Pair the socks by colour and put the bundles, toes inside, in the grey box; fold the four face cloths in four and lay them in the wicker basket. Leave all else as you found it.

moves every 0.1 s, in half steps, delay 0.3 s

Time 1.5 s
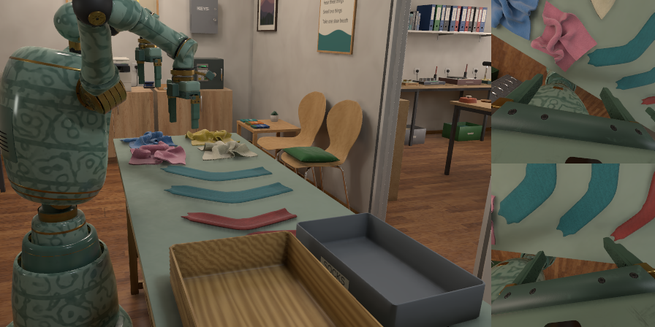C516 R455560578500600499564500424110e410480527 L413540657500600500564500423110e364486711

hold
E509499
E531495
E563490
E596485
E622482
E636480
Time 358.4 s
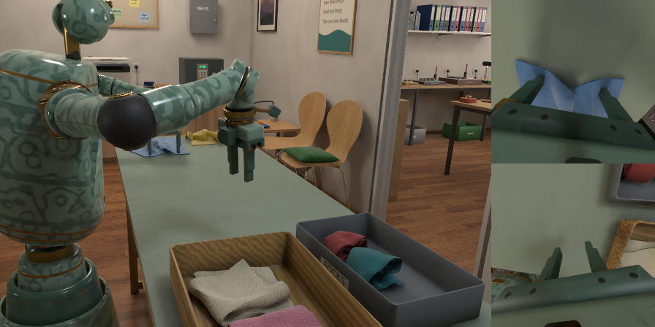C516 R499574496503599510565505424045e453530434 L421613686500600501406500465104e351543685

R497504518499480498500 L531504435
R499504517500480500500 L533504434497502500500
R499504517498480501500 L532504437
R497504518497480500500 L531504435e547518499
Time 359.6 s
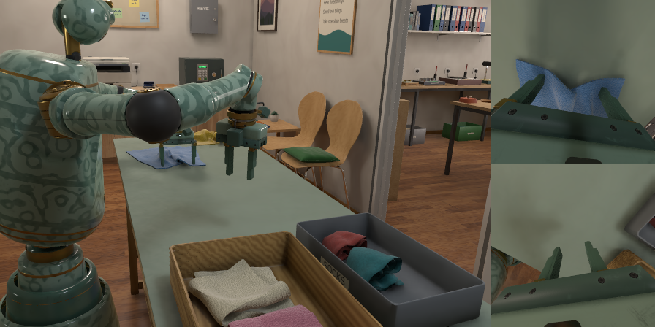C516 R498577508498600506592504462045e461529442 L440612647500600501405500467104e379556683

R497504518499480498500 L528504435
R496504517499480498500 L528504435
R496504517500480500500 L527504437
R497504518500482500500 L525506435
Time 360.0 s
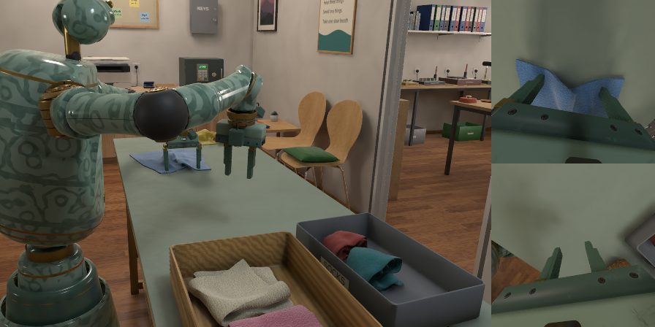C516 R497578512497600505597504477045e464529446 L446612633500600501405500468104e392558678

R497504518497482500500 L525506435
R496504517497480500500 L527504434
R495504518500480500500 L527506434
R496504517500480500500 L525506435
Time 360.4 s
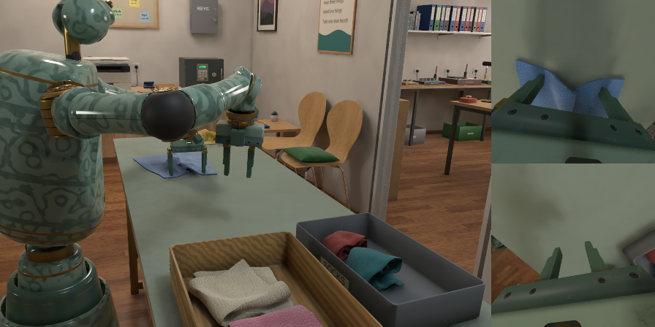C516 R496579516497600503600503491045e467530449 L452612620500600501405500468104e404560672

R496502517499480498500 L525504435
R495502518499482498500 L525506435
R495504518500482500500 L525506435
R496504520498480501500 L524506434
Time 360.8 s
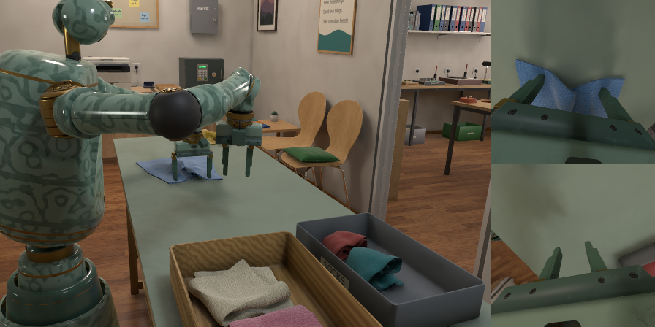C516 R495580520497600501600503507045e469530452 L458612606499600501405500468104e416560663

R497502518497480500500 L524506434
R496502517499482498500 L524506439e530514450
R497502508500490500500 L514506461e515514468
L504506483
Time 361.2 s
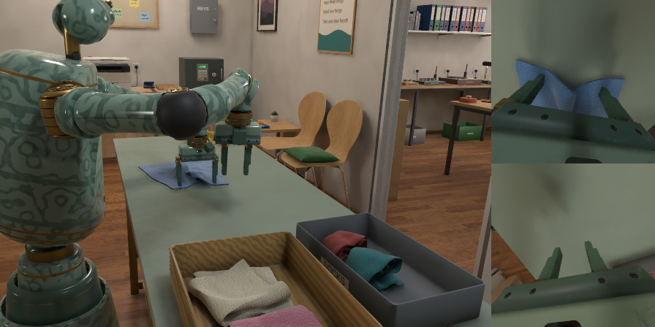C516 R494581524496600499598504522045e471530457 L463612593499600501405500468104e425560652

hold
hold
hold
hold
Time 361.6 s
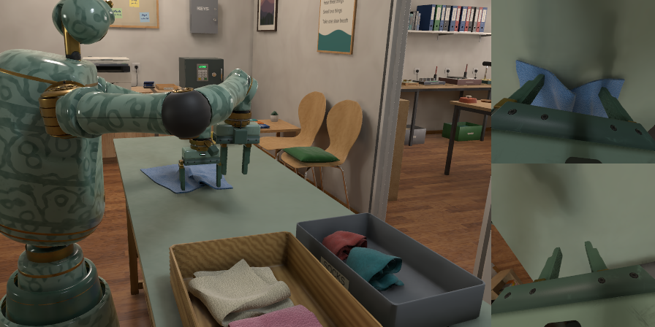C516 R494581526496600499596504528045e472531457 L466612586500600501405500468104e428561647

R498500501 L499480498499500498500
R498500504 L498456501499500498497
R497498508 L500448506
R495500515 L496454514498500501492
R493506535 L499460535498502501500
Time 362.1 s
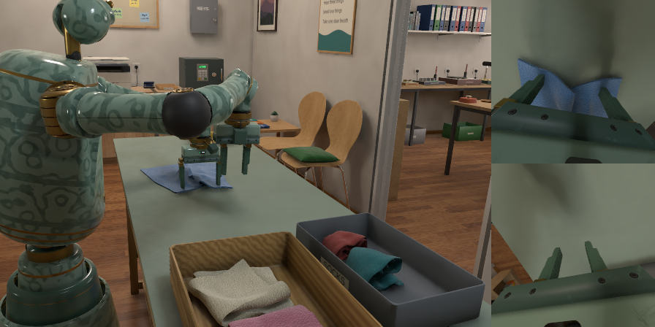C516 R494582526496600499596504528045e472531458 L466608586500600500405500469101e428557648

R495512558500502500500 L505464560500502503492
R493516580500504503500 L507468584500502503500
R491520596 L508474597500504503492e458490553
R491524601501502502500 L509480604500504503500e456498550
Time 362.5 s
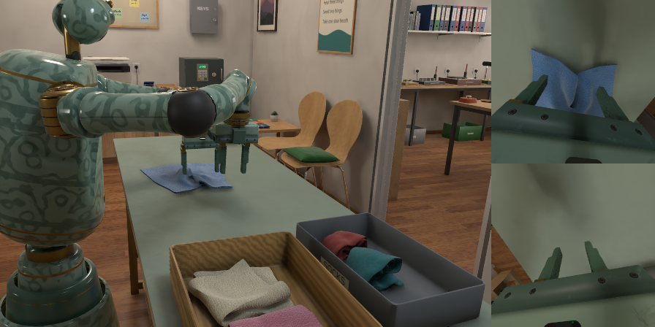C516 R493583534496600499596504527045e475531464 L466599594499600500405499470085e426551654

R489524600500502500500 L509486601500502503492
R488524593500502500500 L508492594500502503500
R489522587501502502500 L507498587500504503492
R489522584 L507504581
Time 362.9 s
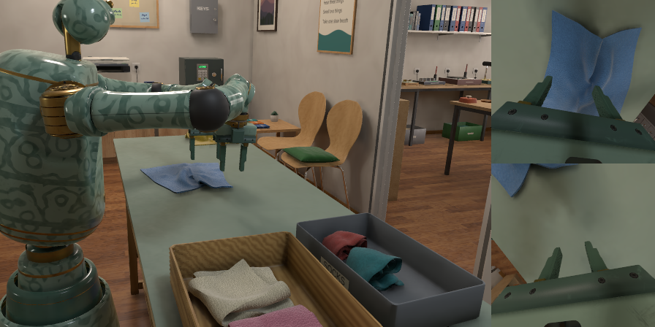C516 R491588555495600498597506525045e480532485 L468594616497600499404497472069e416549665

R489524584502502499500 L507508581501502502492
R486526584502502499500 L509510580501504502500
R486526584 L509514580501504502492
R486528584501502502500 L509522580501504502500
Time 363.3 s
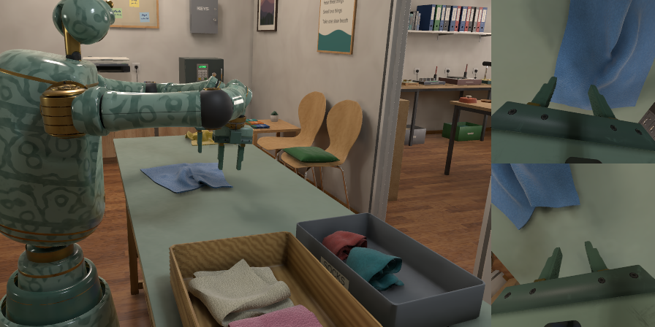C516 R489593574494600498597506524045e481535503 L470595635495600498404495474053e410550671

R488526580 L508524573500504500500
R493516549 L503516543500502500500
R496506517 L501504513
hold
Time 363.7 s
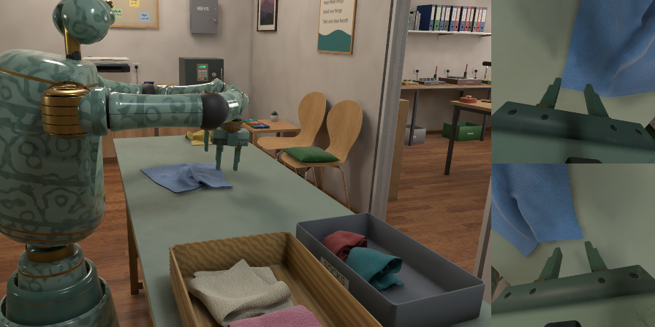C516 R486599592493600498597507523045e476540522 L472599652494600498403494477045e406553673

R500498497 L500498497
hold
hold
R501522492502496499500 L497522497500502500500e499522496
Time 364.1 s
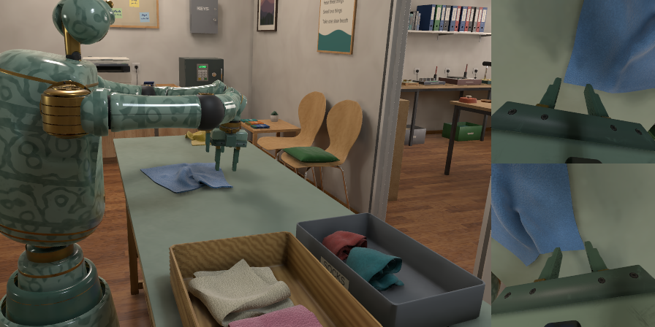C516 R486600594494600498597507523045e475541524 L473600654494600499403494478045e406553673

R502546485502492499500 L499546496500504500500
R501550486500492500500 L500548497500504500500
R502538490500492500500 L500538497
R499526496 L499528498502502499500
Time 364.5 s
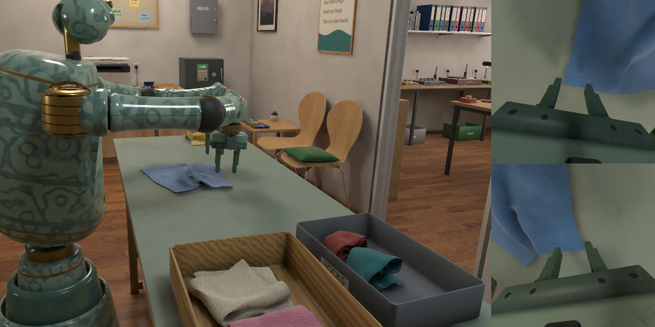C516 R486605593494600499596506526045e476544522 L472605654494600499402494479045e406557672

R499522498500498500500 L497522500
R500516500 L499514498
R500510500 L500510500
R499504498
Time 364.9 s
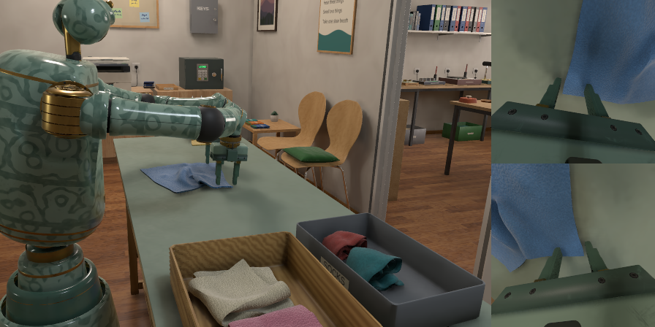C516 R487612592494600498595506530045e475548522 L472612653494600499402494480045e405561671

hold
hold
R497504500500500500495 L497506500500500500494
R496502498500500500489 L494504500500500500489
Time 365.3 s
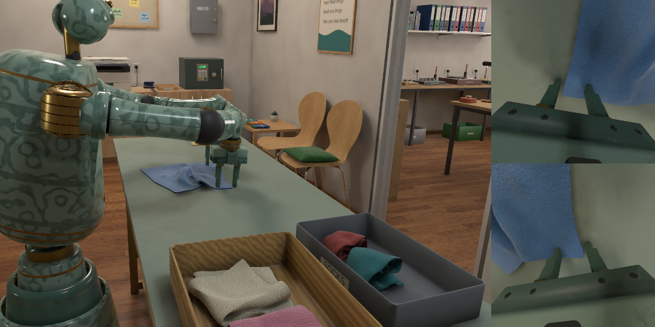C516 R487613592494600498595506530045e475549522 L472613653494600499402494481045e405561671

R492502497 L493504498
R493502498500500500493 L493506498500500500493
R493502498 L490504498
R493502498498500501495 L493506498500500500495
R492502497e502492499 L493506498
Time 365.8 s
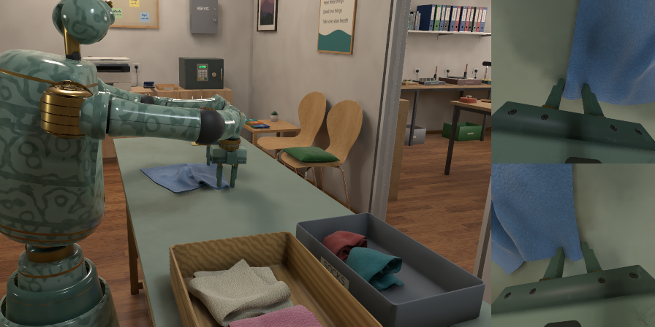C516 R486613591494600499595506530027e475549521 L472613653494600499402494481027e404561671

R493502498500500500495 L493506498500500500494
R493502498 L490504498
R494502500500500500494 L492506499498500501495
R493502498 L492506499
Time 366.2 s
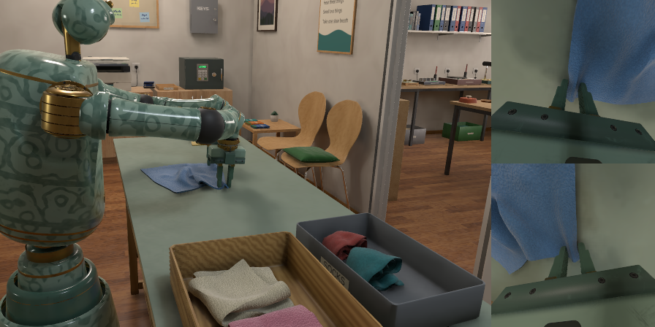C516 R484613591494600498595506530016e476548521 L471613653494600499402494481016e403561672

R495502497500500500497 L493506498500500500497
R493502498 L492506499
R493502498 L492506499
R492502497 L490506498
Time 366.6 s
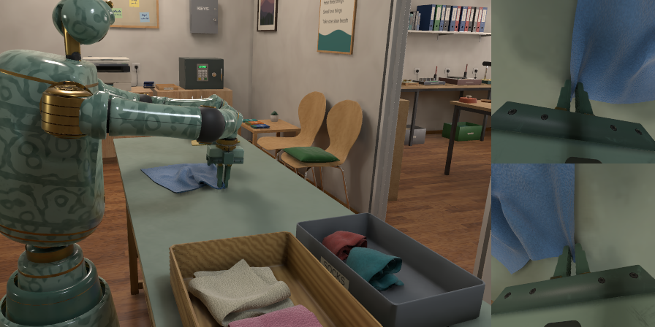C516 R483613591494600498595506530006e476548520 L469613653494600499402494481006e402561672

L490506498
R496502498
hold
hold
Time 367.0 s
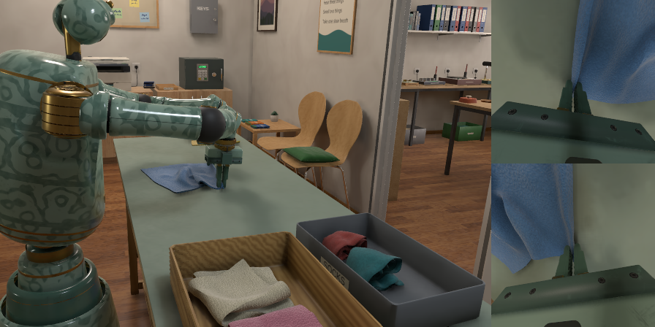C516 R482613590494600499595506530006e476548520 L468613653495600499402495481006e401561673

R496486498500500497500 L493490498500498497500
R496472498500500494500 L490474498502496496500
R496464498502500493500 L490464498502496493500
R496462498502500493500 L492464497502496493500
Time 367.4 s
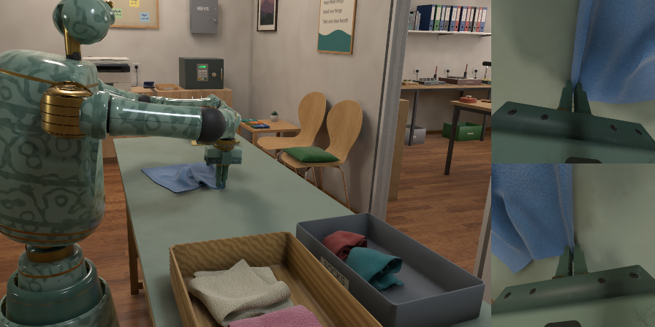C516 R482612590495600499595505530006e477547519 L468612652495600499402495480006e400561674

R496462498502500493500 L492464497502496493500
R497464500503500492500 L492464497502496493500
R496464498503500492500 L492462497502496493500
R496464498502500493500 L492464497502498493500
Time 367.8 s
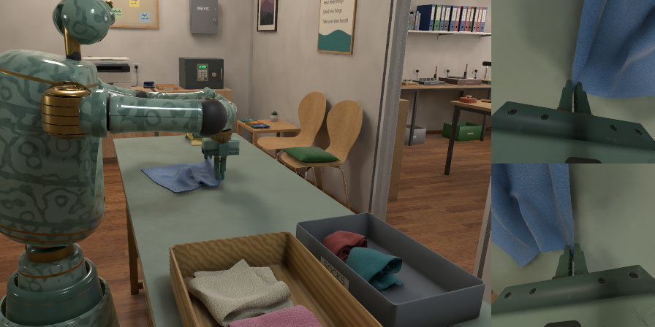C516 R481604590501600500595499530006e478541518 L466604652501600501403501477006e397557676

R497464500500500494500 L493464498502496493500
R497466500502500493500 L493468498502496493500
R497478500 L496480498
L499492498
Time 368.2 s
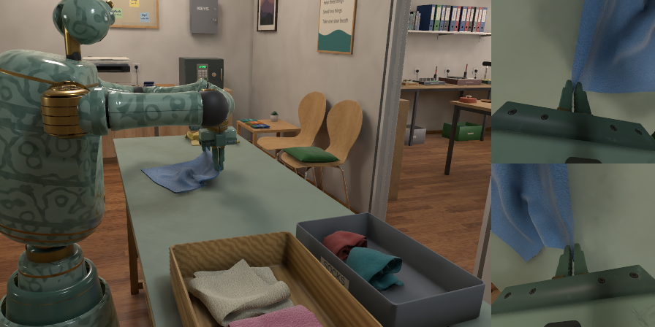C516 R481596590506600502595493530006e478536516 L464596651507600502404507474006e395553679

hold
hold
hold
R488470495502500496500 L485470495500498494500
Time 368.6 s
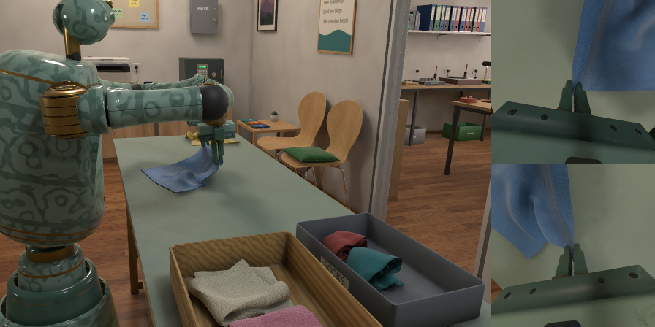C516 R481594590508600503595491530006e478534516 L464594651508600503404509474006e394552679

R479442492502500490500 L471442488502496490500
R476432491502498487500 L465430488504496489500
R479434492504498489500 L471432488504498489500
R486436493504500489500 L479436492504498489500
